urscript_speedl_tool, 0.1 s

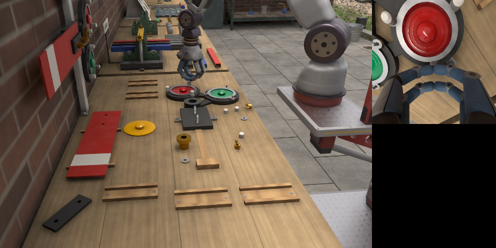R 19 484 1319, 1 100 0, -82 1 57, 0, tips 18 -7 131, 18 6 131, -18 7 132, -18 -6 132. Base. Camera 522, 0 47 88, 100 1 0

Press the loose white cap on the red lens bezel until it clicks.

speedl(in_tool([-0.003, -0.002, 0.034, 0.00, 0.00, 0.00]), a=5)
rq_move(255)
set_thumb([0.000, 0.036, -0.036])
set_index([0.000, -0.070, -0.054])
set_middle([0.000, -0.071, -0.055])
set_ring([0.000, 0.071, -0.055])
set_base([0.000, 0.000, 0.00])
